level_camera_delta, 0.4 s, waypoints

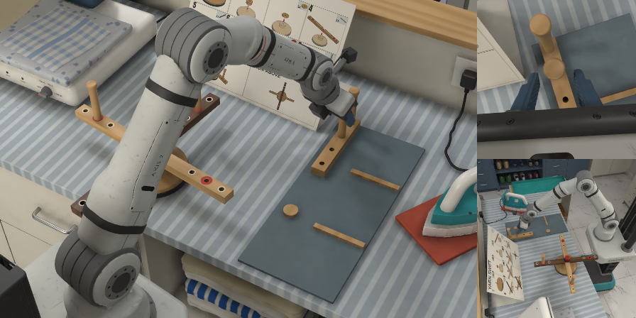R 198 1160 1306, 34 87 36, 72 0 -69, 46. Camera 1261, -1 70 71, 100 2 0

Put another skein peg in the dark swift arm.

R510521510500500500500
